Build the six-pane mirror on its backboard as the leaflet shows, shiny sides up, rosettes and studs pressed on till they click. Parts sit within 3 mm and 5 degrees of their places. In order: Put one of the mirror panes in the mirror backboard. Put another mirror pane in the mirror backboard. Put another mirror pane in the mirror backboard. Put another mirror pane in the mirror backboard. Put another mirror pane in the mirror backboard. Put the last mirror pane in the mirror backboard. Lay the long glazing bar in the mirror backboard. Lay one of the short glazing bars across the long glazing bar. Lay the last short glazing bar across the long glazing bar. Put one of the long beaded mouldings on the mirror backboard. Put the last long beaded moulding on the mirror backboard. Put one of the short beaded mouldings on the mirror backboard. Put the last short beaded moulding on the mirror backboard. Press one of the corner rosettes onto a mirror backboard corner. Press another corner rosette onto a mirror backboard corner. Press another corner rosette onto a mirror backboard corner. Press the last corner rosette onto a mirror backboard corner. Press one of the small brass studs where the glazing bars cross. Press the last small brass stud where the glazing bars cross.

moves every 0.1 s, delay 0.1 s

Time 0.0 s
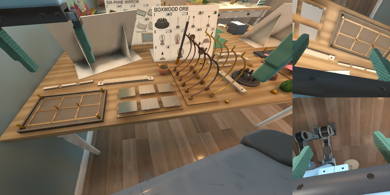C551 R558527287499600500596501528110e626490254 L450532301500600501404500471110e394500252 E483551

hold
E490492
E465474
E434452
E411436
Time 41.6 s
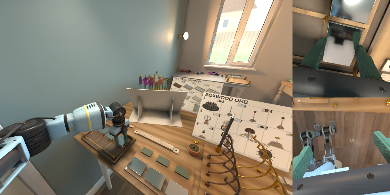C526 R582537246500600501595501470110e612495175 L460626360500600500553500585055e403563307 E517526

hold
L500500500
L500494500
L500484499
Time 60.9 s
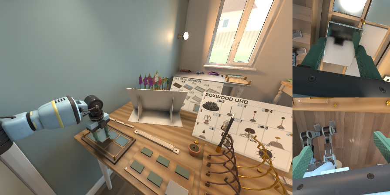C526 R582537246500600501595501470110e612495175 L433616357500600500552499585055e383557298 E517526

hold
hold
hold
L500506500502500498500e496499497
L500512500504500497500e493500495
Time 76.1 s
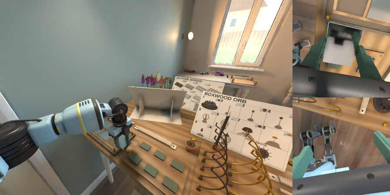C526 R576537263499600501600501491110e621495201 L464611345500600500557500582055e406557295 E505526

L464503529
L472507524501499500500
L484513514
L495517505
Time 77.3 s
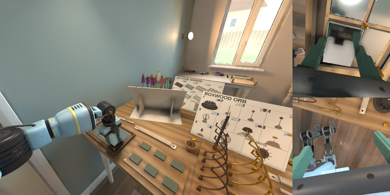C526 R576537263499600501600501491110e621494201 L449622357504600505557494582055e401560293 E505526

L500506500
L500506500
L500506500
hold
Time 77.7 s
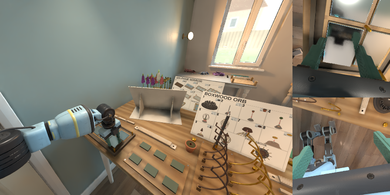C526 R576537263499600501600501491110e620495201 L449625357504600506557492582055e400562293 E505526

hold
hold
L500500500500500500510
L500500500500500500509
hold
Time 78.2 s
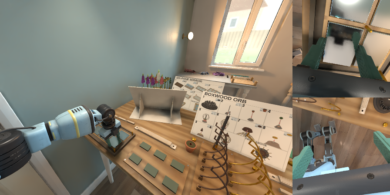C526 R576537263499600501600501491110e620495201 L449625357504600506557492582062e401562293 E505526

hold
L500495500
L500485500
L500476500500500500483
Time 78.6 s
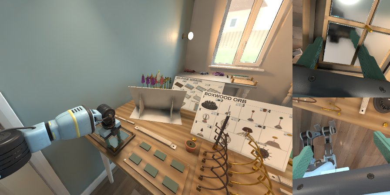C526 R576537263499600501600501491110e620495201 L449625357504600506557493582064e400562293 E505526

L500472500
L500474500500500500478
L500478500
L500485500
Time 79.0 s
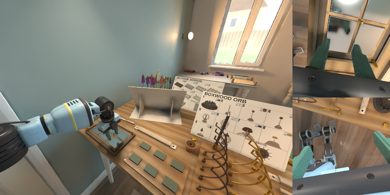C526 R576537263499600501600501491110e620495201 L449612357504600506557492582028e399556293 E505526

hold
hold
hold
B504500496
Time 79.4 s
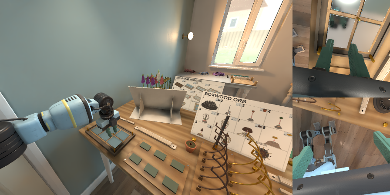C526 R576537263499600501600501491110e620495201 L449610357504600506557492582028e399555293 E505526

B515498487
B529495474
B542492462
B551490454
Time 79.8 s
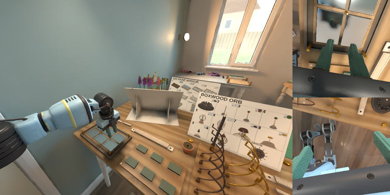C526 R576537263500600501600500491110e621495202 L449609358505600507557492582028e400555294 E505526

B556489450
B554490452
B546491458
B536493467
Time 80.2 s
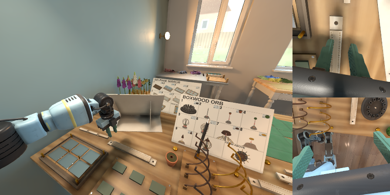C526 R576537263499600500600501491110e621494201 L449610357504600506557493582028e402555296 E505526

B523496479
hold
hold
hold
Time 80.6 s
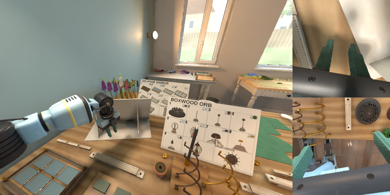C526 R576537263499600500600501491110e620494200 L449610357504600506557493582028e399555292 E505526

hold
hold
hold
hold
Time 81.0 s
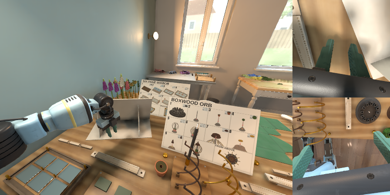C526 R576537263499600501600501491110e620494201 L449610357504600506557493582028e399555293 E505526

hold
hold
hold
E491500
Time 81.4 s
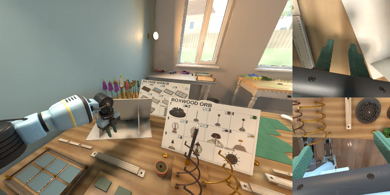C526 R576537263499600501600501491110e620495201 L449610357504600506557493582028e399555293 E505526

E474500
E458500
E458500
hold
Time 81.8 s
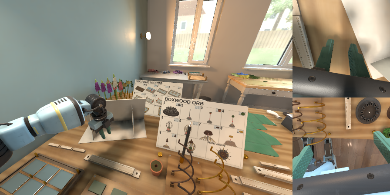C526 R571537272499600501600501502110e622495215 L434610351504600507547493588028e392555281 E498526

hold
hold
hold
hold
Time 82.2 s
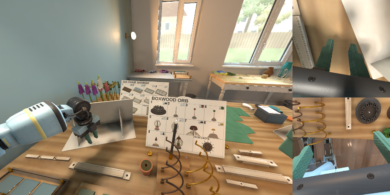C526 R568537277499600500600501509110e623495224 L426610347503600507541493591028e389555274 E494526

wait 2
L497491494500499500500
L492483486499497500500
L484486473499495500500
L478496462499494500500
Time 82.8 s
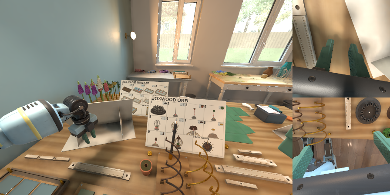C526 R568537277499600500600501509110e623495224 L424606344503600506539493592028e386554272 E494526

L471500460498494500500
L465501465498493500500
L458501478498492500500
L453501492497493500500
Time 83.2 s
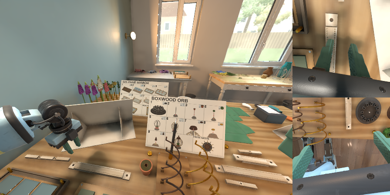C526 R568537277499600500600501509110e623495224 L412605328502600505530494595028e371553258 E494526

L450500505497493500500
L451500513498494501500
L451500516499494501500
L452500516499494501500e505495507
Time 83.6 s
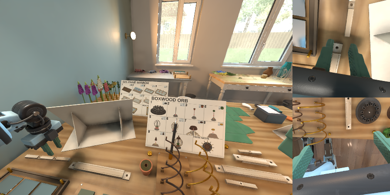C526 R568537277499600501600501509110e623495224 L390605328502600502520498598028e367553253 E494526

L453503515499494501500
L456507514499494501500
L472519509499495501500
L490527504
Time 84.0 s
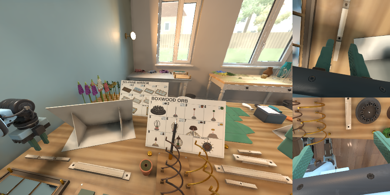C526 R568537277499600501600501509110e623495224 L368607335501600500509500600028e371554259 E494526

L499527501
L501521500501500501500
L500511500
hold
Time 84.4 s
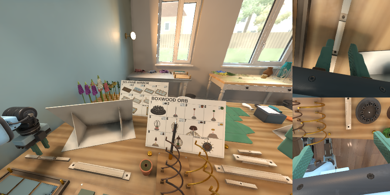C526 R568537277499600500600501509110e623495224 L367617336500600500508500600028e372557259 E494526

hold
hold
L501510499
L502519497
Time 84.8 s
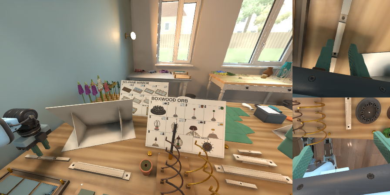C526 R568537277499600501600501509110e623495224 L367618336500600500508500600028e372558259 E494526

L502520497
L500517498
L500514499
L500511499
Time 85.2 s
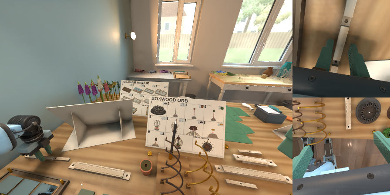C526 R568537277499600500600501509110e623495224 L367627335500600500508500600028e372561258 E494526

L500506500
hold
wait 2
L500500500500500500472
hold
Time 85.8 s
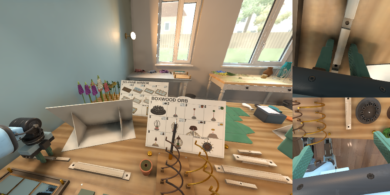C526 R568537277499600500600501509110e623495224 L367629334500600500508500600028e372562258 E494526

hold
hold
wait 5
R502499502501501501500
R505498505501504502500
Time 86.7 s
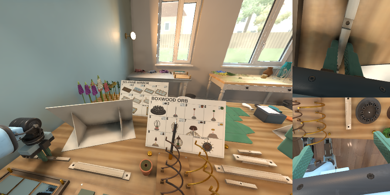C526 R568537277499600500600501509110e623495224 L367629334500600500508500600013e372562258 E494526

R510497508502506503500
R514496511503508504500
R518495514504511505500e509511493
R523496516504513506500e509512492
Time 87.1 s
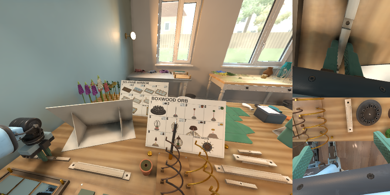C526 R573535281494600505600506498110e627499222 L367629334500600500508500600013e372562258 E494526

R528496518505515507500e512516492
R532497520505517508500e514520493
R537500522504518509500e514523495
R541504522504520509500e514525496
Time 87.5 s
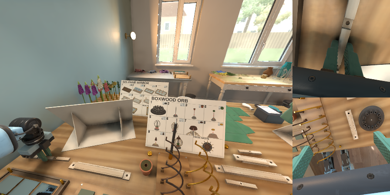C526 R584534288486598513596517478110e631505220 L367629334500600500508500600013e372562258 E494526

R545508522503521509500e515528496
R547513523502522510500e515531499
R548519523501522510500e513531501
R548526523499523510500e512533504
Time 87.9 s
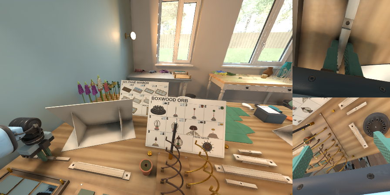C526 R604537298476594523581532451110e638517218 L367629334500600500508500600013e372562258 E494526

R546532522497522510500e510533508
R544538522496521509500e508533511
R539543523495521508500e506532514
R534548523493521507500e504532517
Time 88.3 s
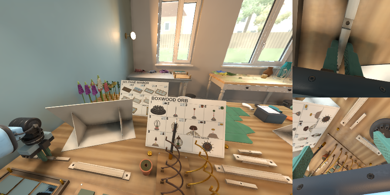C526 R626553309470591529550541424110e643536223 L367629334500600500508500600013e372562258 E494526

R529551522491519505500e502531521
R523552522491517504500
R517551522491515502500
R512550521490514500500e495523528 Le500500499
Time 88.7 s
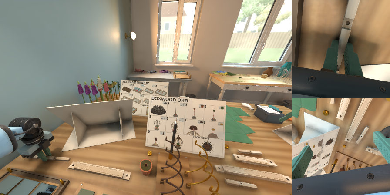C526 R637573318469591526527535410110e643545231 L367629334500600500508500600013e372562258 E494526

R508546521489513498500e493517528
R507543521490513497500e491515529
R504540519490511496500e490512528
R503534517491509494500e489509526
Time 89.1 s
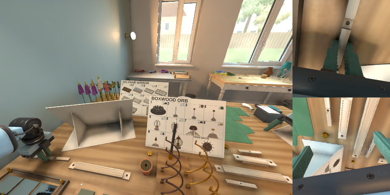C526 R641593327474595517508520402110e640555243 L367629334500600500508500600013e372562258 E494526

R502526516493507493500e489507525
R502521514493507492500e489504522
R502517513494506492500e490499520
R502512512496505493500
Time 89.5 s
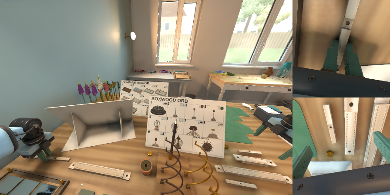C526 R643607334486599506496506400110e634557257 L367629334500600500508500600013e372563258 E494526

R503508510497504493500
R503506508497504493500
R502504507498503494500e494497511
R502502505498502496500e495495508
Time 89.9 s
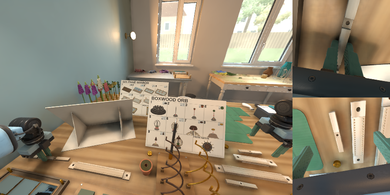C526 R644610338495600502490501400110e631558262 L367629334500600500508500600013e372562258 E494526

R502500503499501497500
hold
hold
hold
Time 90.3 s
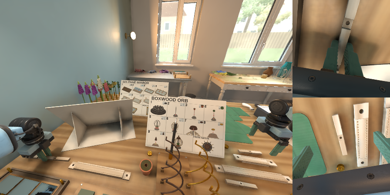C526 R645610340500600500489500401110e630556264 L367629334500600500508500600013e372562258 E494526

R500508500500500500460 L500489500
R500515500500501500460 L500476500
R500516500500501501460 L500468501
R500512501500500501460 L500465500
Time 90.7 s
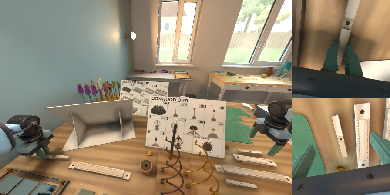C526 R645614340500600500488500401092e630558264 L368624334500600500508500600013e371560257 E494526

R500507500500500500460 L500469500
R500502500500500500465 L500477500
L501488500
L500496500
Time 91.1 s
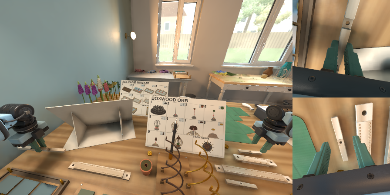C526 R645617340499600500488500401034e629559264 L367611334500600500508500600013e370555257 E494526

L500500500
hold
R500501500
R501510501
R502520503
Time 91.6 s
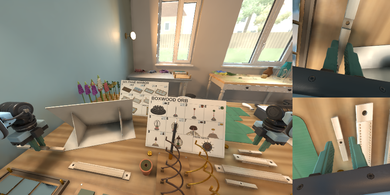C526 R645619340499600500488500401028e629560265 L368610334500600500508500600013e370555257 E494526

R502522503
R501518502
R501515500
R500512500
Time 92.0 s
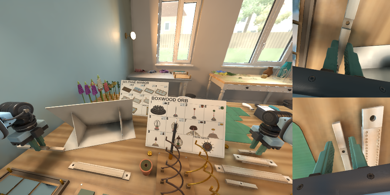C526 R645626341499600500488500401028e627562267 L368610334500600500508500600013e370555257 E494526

R500507500
hold
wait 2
R500500500500500499472
hold
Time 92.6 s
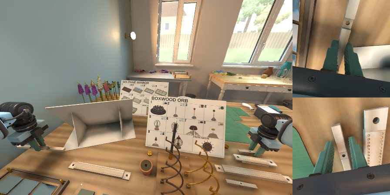C526 R645629341499600500488500401028e626564267 L368610334500600500508500600013e370555257 E494526

hold
hold
hold
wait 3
R500488500 L512495500e500496501
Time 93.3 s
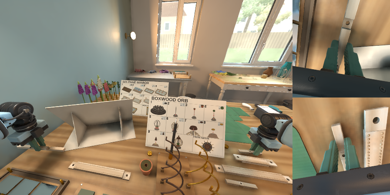C526 R645629341500600500488500401013e627564267 L368610334500600500508500600013e370555257 E494526

R499476500501500500500 L526490501e500492499
R497469500502499499500 L536486501501500500500
R494465500503498498500 L543484500502500500500
R491457501505496498500 L546483500502500499500
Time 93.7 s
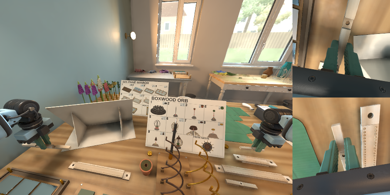C526 R645620341501600502489502401013e629560265 L377606335500600501508499600013e370552257 E494526

R489450501506495497500e510483485 L548482501502500499500
R487448500507495496500e509483488 L548482501
R487449500507495496500e507485490 L547483501501500499500
R487448501507495496500e504487494 L548483501502500499500
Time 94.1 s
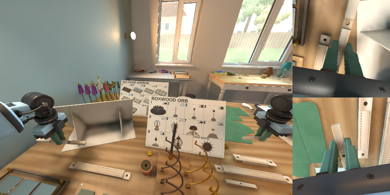C526 R639597341506599513497513401013e634552258 L401598335500600504508496600013e374550262 E494526

R488448501506495496500e502487496 L548482500
R488449501506495495500 L547482501502500500500
R487448501507495495500 L548483501502500499500
R486449501507495495500 L547482501502500499500
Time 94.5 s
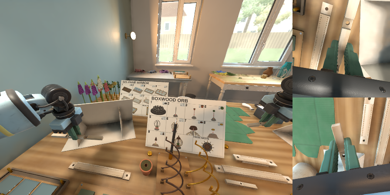C526 R634576341511597522505521402013e634548257 L420591335501600507508493599013e379547266 E494526

R483450500506495495500 L547482500
R477453500505494496500 L547482501502500500500
R471456500505493497500 L547482501502500499500
R464463500504492497500e491486511 L545483501502500499500
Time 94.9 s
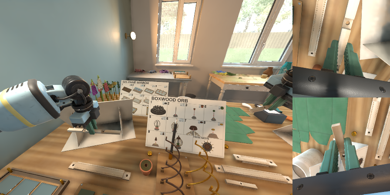C526 R626554342515593532514530406013e632543260 L441582335501600510508490599013e389543274 E494526

R457471499503492498500 L541485501
R451479499502491499500 L532489501501500500500
R448488499501490500500e489487512 L521492501
R446494498500490501500e490484509 L511496500501500499500
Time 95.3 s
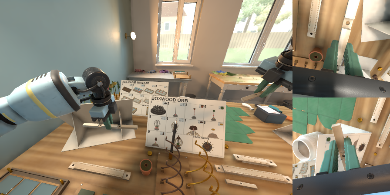C526 R608540341514591539527534410013e628538266 L458576335502599512507488599013e400540280 E494526

R445498497499491502500e488486511
R445501498499491502500e486491514
R446501498500491502500e483493517
R445500498500490502500e483491515
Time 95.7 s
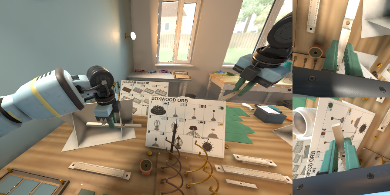C526 R581539340506591540541535415013e620531273 L461575335503599512507487599013e402539281 E494526

R446500498500490502500e482489514
R446499498501491502500e479490516
R445500498501491502500e477492517
R445502498500490502500
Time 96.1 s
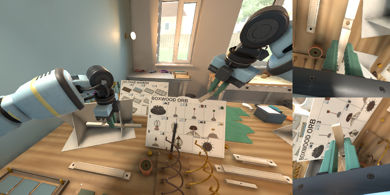C526 R556539340498591541551536422013e611527280 L461575335503599512507487599013e402539281 E494526

R446504498499490501500 L500500500
R448509498498491500500
R450517496496492499500
R455525496492492498500e469501516
